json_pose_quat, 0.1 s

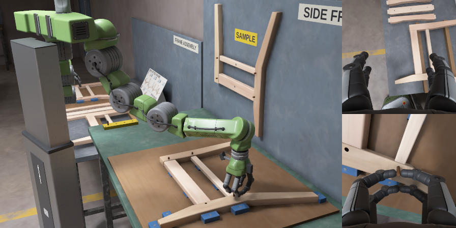R 278 -724 883, 0 0 -100, 100 3 0, 6, tips 18 -12 131, 18 10 131, -18 7 130, -18 -7 130. L 329 688 1003, 22 43 -88, 89 -46 0, 126, tips 18 74 147, 18 -74 147, -18 -74 147, -18 74 147. Base. Camera -664 -1455 1646, 61 71 -36, 75 -66 -3
{"right": {"position": [0.278, -0.724, 0.883], "rotation": [0.000, -0.695, -0.719, -0.002], "gripper": 0.006, "thumb": [0.018, -0.012, 0.131], "index": [0.018, 0.010, 0.131], "middle": [-0.018, 0.007, 0.130], "ring": [-0.018, -0.007, 0.130]}, "left": {"position": [0.329, 0.688, 1.003], "rotation": [0.131, -0.828, -0.503, -0.211], "gripper": 0.126, "thumb": [0.018, 0.074, 0.147], "index": [0.018, -0.074, 0.147], "middle": [-0.018, -0.074, 0.147], "ring": [-0.018, 0.074, 0.147]}, "base": [0.000, 0.000, 0.000]}

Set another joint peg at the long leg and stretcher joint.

{"right": {"position": [0.278, -0.725, 0.887], "rotation": [0.000, -0.695, -0.719, -0.001], "gripper": 0.010, "thumb": [0.018, -0.015, 0.130], "index": [0.018, 0.012, 0.130], "middle": [-0.018, 0.009, 0.129], "ring": [-0.018, -0.008, 0.129]}, "left": {"position": [0.329, 0.688, 1.004]}}
